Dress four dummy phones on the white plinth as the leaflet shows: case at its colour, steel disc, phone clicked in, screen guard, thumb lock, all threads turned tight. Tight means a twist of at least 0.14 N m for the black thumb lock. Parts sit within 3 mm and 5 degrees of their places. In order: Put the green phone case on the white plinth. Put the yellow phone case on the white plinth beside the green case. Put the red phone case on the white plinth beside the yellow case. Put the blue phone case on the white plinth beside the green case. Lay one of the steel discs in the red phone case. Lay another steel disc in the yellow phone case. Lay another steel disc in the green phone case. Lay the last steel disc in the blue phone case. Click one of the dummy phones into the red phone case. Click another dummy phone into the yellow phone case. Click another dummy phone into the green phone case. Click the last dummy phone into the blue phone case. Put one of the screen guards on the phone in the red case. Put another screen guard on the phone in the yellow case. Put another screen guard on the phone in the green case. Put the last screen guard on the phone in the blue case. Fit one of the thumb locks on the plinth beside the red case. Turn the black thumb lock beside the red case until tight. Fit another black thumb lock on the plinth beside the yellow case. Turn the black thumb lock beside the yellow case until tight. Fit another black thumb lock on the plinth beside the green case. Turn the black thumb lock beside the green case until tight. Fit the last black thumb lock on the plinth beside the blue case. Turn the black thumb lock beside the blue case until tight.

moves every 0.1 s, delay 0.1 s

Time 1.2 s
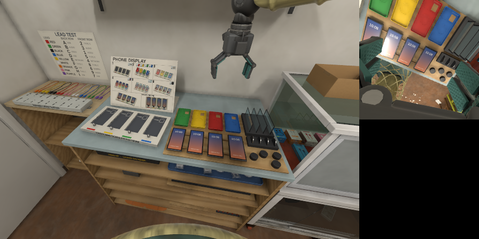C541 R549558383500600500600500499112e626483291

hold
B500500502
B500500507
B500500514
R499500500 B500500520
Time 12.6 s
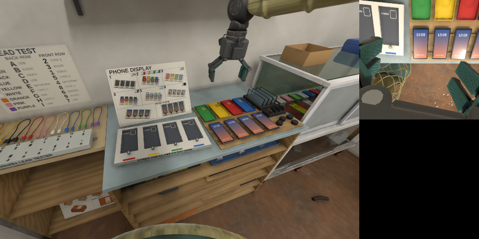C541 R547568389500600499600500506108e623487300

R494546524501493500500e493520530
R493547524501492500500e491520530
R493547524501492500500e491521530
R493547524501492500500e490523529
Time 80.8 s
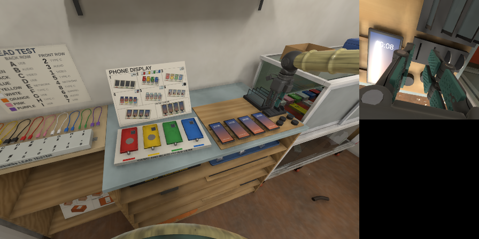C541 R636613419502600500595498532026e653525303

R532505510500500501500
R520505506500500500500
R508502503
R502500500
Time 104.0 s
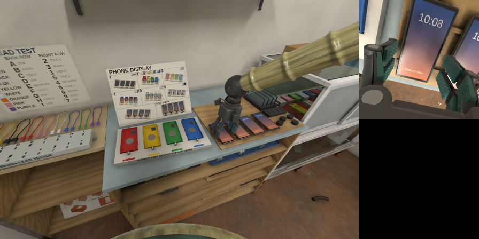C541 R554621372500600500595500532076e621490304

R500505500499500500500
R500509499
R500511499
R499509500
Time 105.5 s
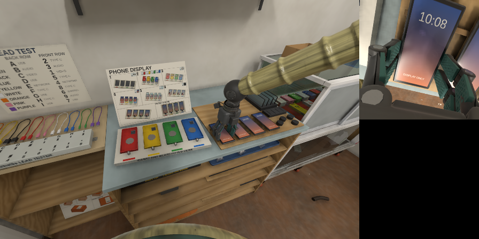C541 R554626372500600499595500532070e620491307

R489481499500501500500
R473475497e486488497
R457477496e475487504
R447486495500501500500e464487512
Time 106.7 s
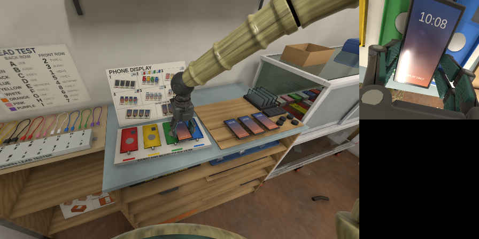C541 R498616367501600500596499528070e575481319

R442499494500501501500e454503509
R443499494e455504507
R443500495501501500500e455505506
R443500495501502500500
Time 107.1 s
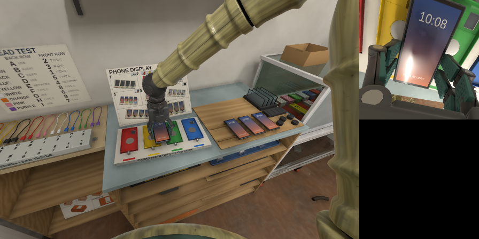C541 R473616364501600500596499526070e554483323

R443500495
R447502495500501501500e460509504
R454505495e465511505
R466507497e473510504
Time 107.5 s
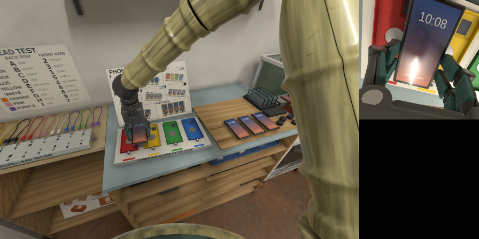C541 R450617362501600500597499524070e536487325

R479507498
R490503499
hold
hold
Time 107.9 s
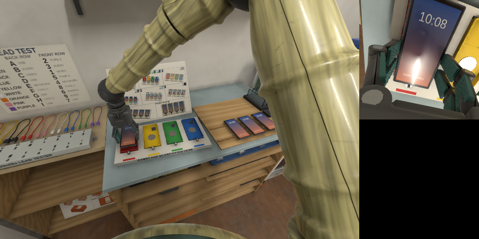C541 R441619361501600500597500524070e530489325

hold
R500500500500501500500
hold
hold
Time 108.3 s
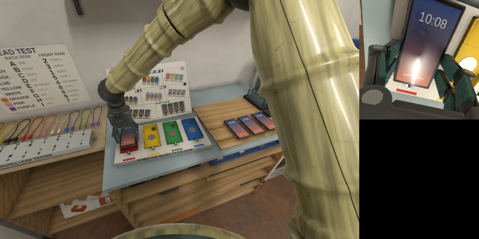C541 R441619361500600500597500524070e530489325

hold
R501503498
R501507496500499501500
R500507497
R500505499
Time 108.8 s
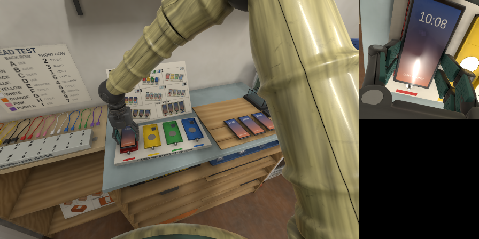C541 R442621360500600500597501524070e530489325

R500504500
R500504500
R500503500
R500502500
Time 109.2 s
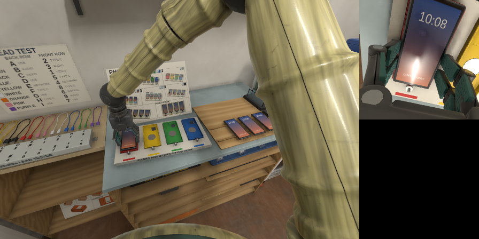C541 R441623360499600500597501524070e529489326

R500502500
hold
R500501500
hold
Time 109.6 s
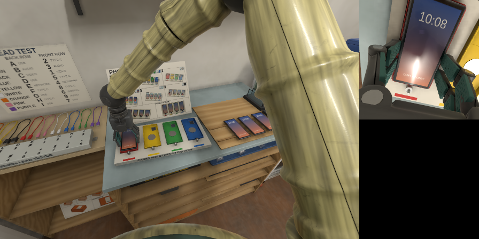C541 R442624360499600501597500524070e529489325

R500500500
R500496501
R499492502
R499490502
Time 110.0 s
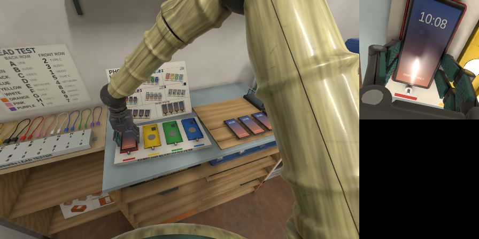C541 R442623360499600499597501524070e530490326

R500491502
R500495501
hold
hold
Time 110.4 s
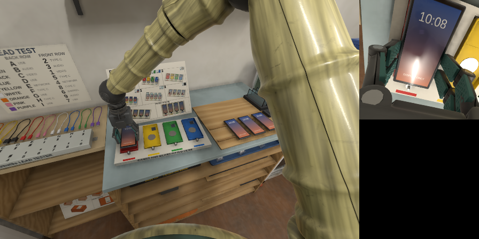C541 R441620361499600500597501524070e530489325

hold
hold
R500499500
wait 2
R500501498
R500504496e500501501
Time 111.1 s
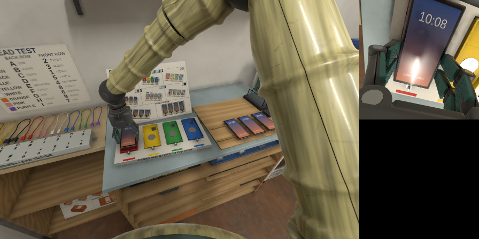C541 R441620361499600500597501524070e530489325

R500505497e500502502
R500504499
R501503500
R500504500
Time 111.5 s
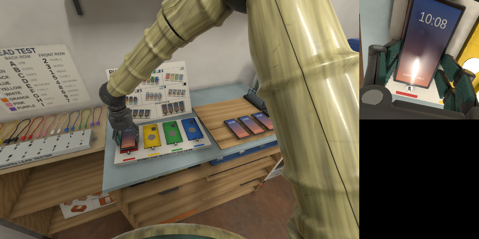C541 R441622360499600500597501524070e530489326

R500504500
R500503500
hold
hold
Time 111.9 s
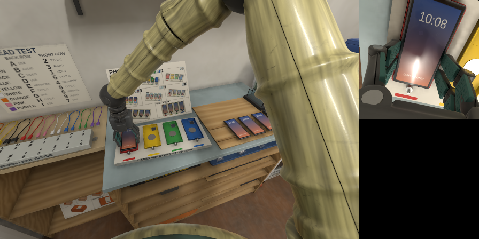C541 R442624360500600500597500524070e529490326

hold
hold
R500500500500500500510
R500500500500500500508
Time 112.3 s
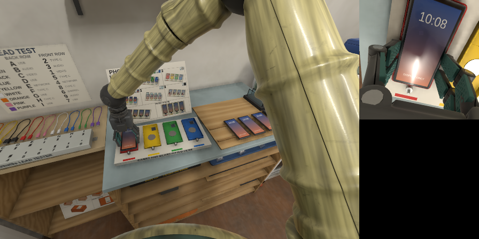C541 R441624360499600499597501524070e530490326

hold
hold
R500499500
R499496502
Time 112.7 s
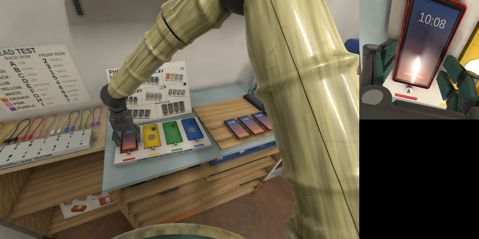C541 R441624360499600500597501524078e530490326

R499493504500501500460
R498495508500501500460
R498498510500500500470
R498501509
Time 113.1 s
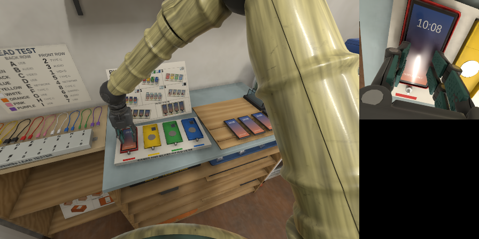C541 R441622363499600499597501524037e530491327

R498501506
R499502502
R500503500
R500505500
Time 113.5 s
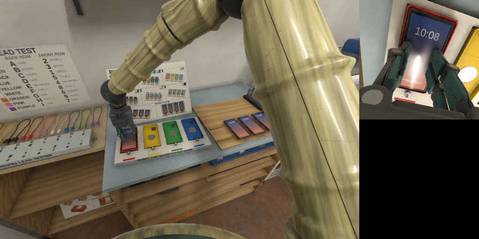C541 R440623365499600499597501524036e529492328

R500506500
R499507500
R499510500e498505504
R500512500e498506504
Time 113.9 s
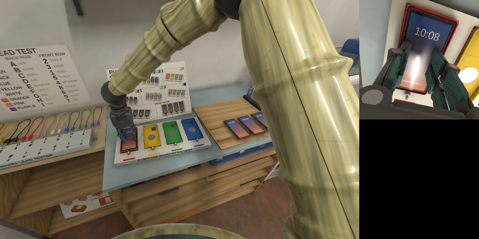C540 R440624365499600500597501524037e529492328

R500513500e497506503
Re497505503
hold
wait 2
R500503500500500500504
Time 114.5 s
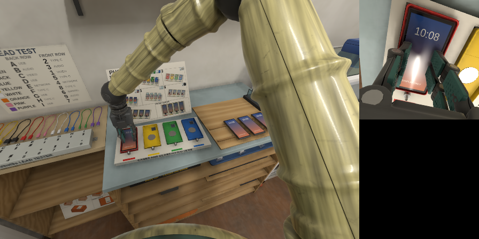C540 R440624365500600500597501524037e529493329

R502492500
R513481501e519489495
R528473502e532484494
R545480504e542484494
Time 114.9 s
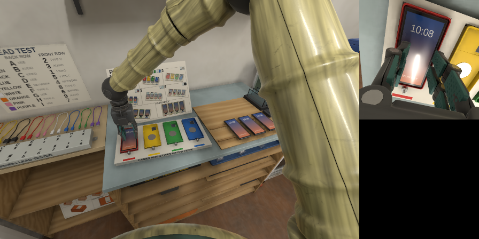C541 R446617365500600500597500524041e536488326

R554490507500499500500e546487495
R558497507e548490496
R560499506500499499532e547493495
R560500506500499499500e547495494
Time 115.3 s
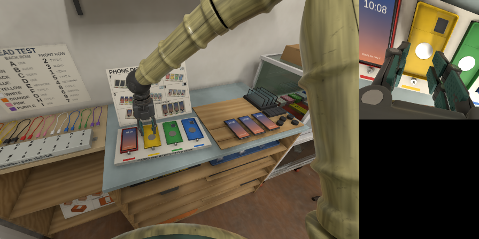C541 R470614368499600500597501525043e556483324

R559500507500499499500e547496493
R559499507500498499500
R559500506
R559500506e547500489
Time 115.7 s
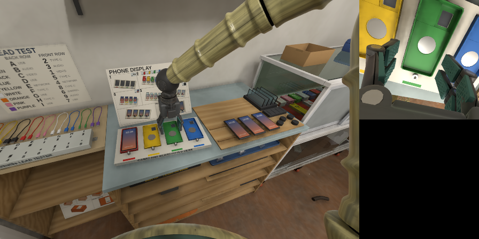C541 R496614371500600500596500527073e577482320

R559500506500499499500e548503488
R560500507e547504486
R559500506500499499500e545504485
R559499506500499499500e544505484
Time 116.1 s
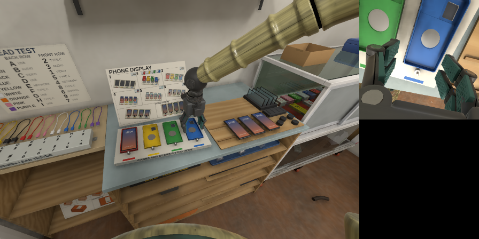C541 R522614374500600501596500528073e598484314

R559499507e543507482
R559500507500499499500e542509481
R559500507e540509481
R559499506500499499500e539510480
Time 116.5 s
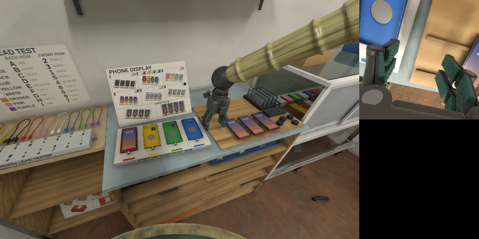C541 R547614376500600501595500530073e617488305

R558501506500499499500e536512480
R554508506500499499500e531514484
R547513506500499499500e525514490
R533515505e516511496
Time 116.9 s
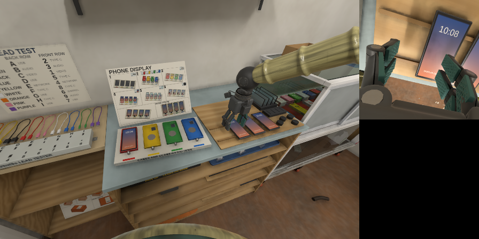C541 R570617379500600500595500531073e632494298

R520513503e508508501
R508508501e502504502
Re499500501
R500500500500499499500
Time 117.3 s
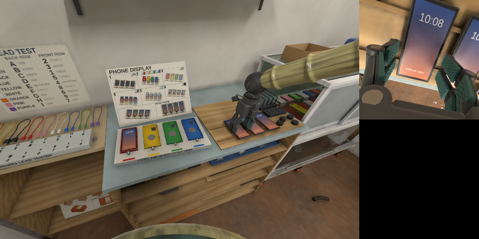C541 R576621380500600500595500531073e635496298

R500499500
hold
hold
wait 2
R499505500500501500500
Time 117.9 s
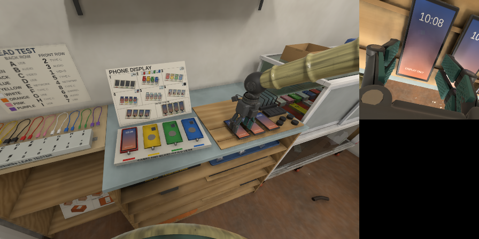C541 R576621380501600500595499532073e634496298

R500510500499501501500
R500512500
R500510500
R500505500
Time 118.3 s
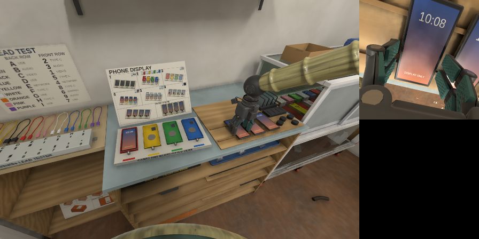C541 R576626380500600499595500531073e634498301

hold
hold
R499500500500500500489
hold
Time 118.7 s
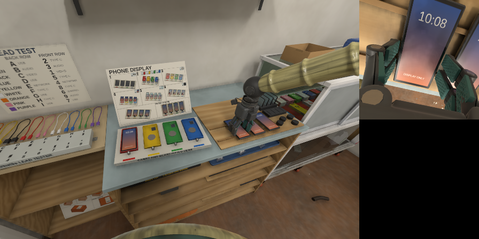C541 R576626380500600499595500531072e634498301

hold
hold
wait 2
R496490499e502498496
R490481499
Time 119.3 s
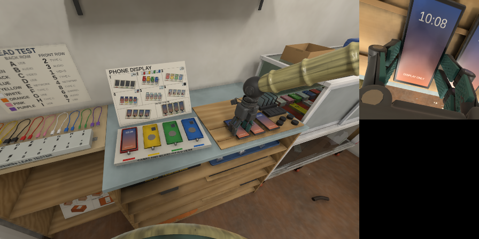C541 R576626380500600499595500531070e634498300

R474477497
R458478495500501500500e477483505
R448486494e469484512
R445494494500501500500e465487517
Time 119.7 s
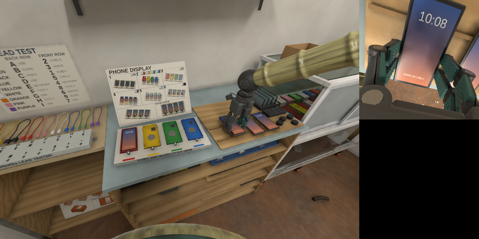C541 R563617378500600500595500531070e625491302

R445499494e463489519
R444500493500501501500e463490519
R444500493501502501500e462491518
R444499493e460492517
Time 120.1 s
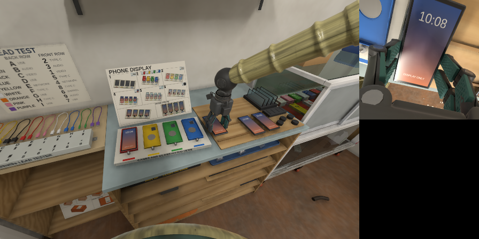C541 R539616375501600500596500529070e608486311

R444500493500501501500e459494516
R444500494500501501500e458495516
R444499494e457496514
R444499494500501501500e457497513
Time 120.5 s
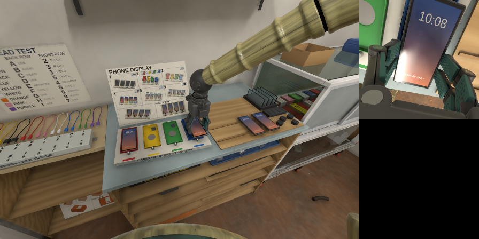C541 R515617372501600500596500527070e589483317

R444500493500502501500e457499512
R444500494e456500511
R444499494501501500500e456501509
R445499494500501500500
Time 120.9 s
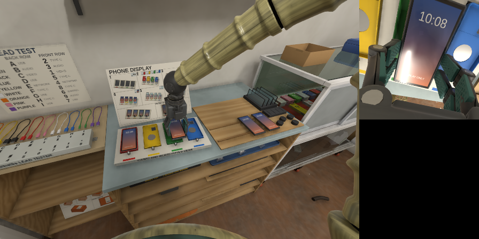C541 R491617370501600500597500526070e569483322

R449502494500501501500
R456506495
R467507496501501501500e473506506
R479506498e483506505
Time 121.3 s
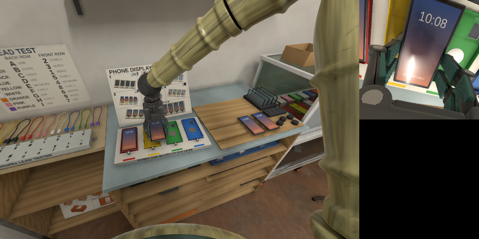C541 R470618367501600500597499524070e553485325

R491504499e492503503
R498501500e498501501
hold
hold
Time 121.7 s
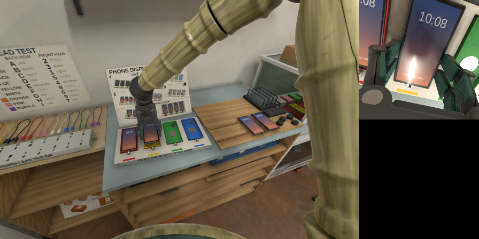C541 R466620367500600500597500524070e551486326

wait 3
R500503499499500500500
R501506497
R501506498
R500504499
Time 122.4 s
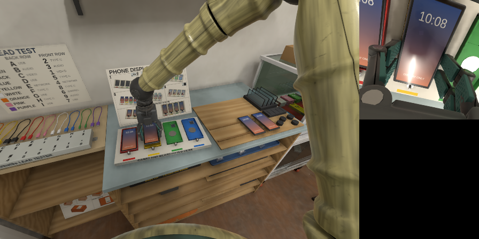C541 R467622366500600499597500524070e551486326

R499504499
R500504500
R500503500
R500502500
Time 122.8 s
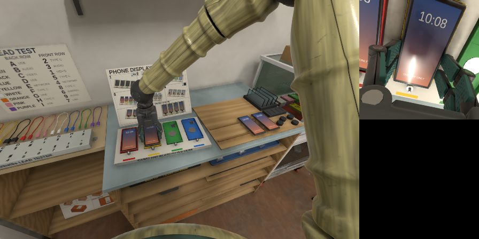C541 R467623366500600499597500524070e550487327

hold
hold
hold
R500500500500500500510
R500500500500500500508
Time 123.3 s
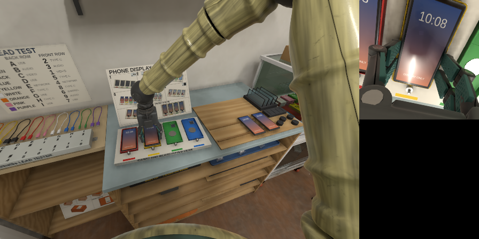C541 R467624366500600499597500524070e549487327

hold
hold
R499498501
R499494503
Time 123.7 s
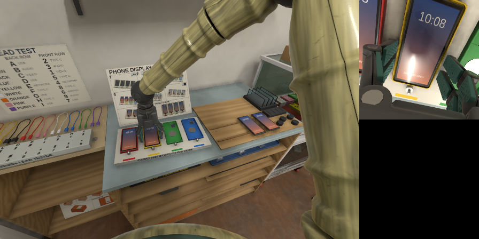C541 R467624366500600499597500524078e549487327

R498493506500500501460
R498496510500500501460
R498500510500500500470
R498502507
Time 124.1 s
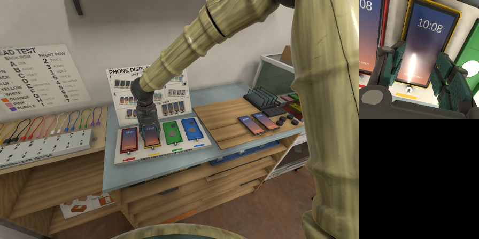C541 R466622370499600499597501524037e550488328

R498502504
R499502501
R500504500
R500505500
